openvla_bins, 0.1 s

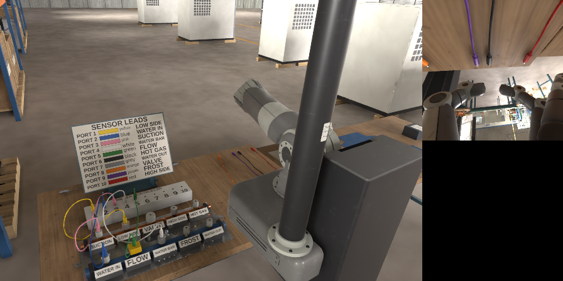R 438 246 1351, 36 93 -8, 88 -30 37, 26, tips 0 -26 158, 30 124 157, 0 23 160, -30 125 157. Base. Camera 898, 3 -89 -45

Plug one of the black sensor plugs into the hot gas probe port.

131 137 127 128 128 128 43 128 128 128 128 128 128 128 128 128 128 128 128 128 128 128
